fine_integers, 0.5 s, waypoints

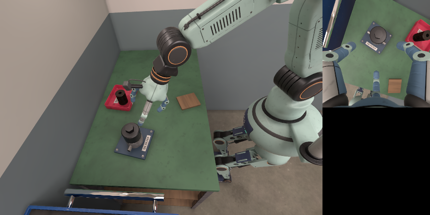R 520 211 238, 39 15 -91, 4 -99 -15, 104, tips 0 -60 147, 53 30 146, -52 31 146. Base. Camera 371 524 671, 17 -60 -78, -98 -19 -6
51991,21122,23805,-29272,-160,-6052,10445,0,-5996,14659,5256,2966,14638,-5204,3058,14615,0,0,0

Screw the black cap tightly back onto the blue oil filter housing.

done
